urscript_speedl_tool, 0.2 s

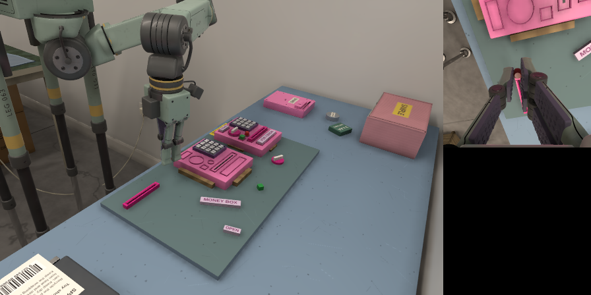R -92 368 568, 0 100 0, 69 0 -73, 9. Base. Camera 451, 3 52 85, 100 -6 0

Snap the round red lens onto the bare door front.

speedl(in_tool([0.233, 0.081, -0.001, 0.02, 0.00, -0.54]), a=5)
rq_move(254)
set_base([0.000, 0.000, 0.00])
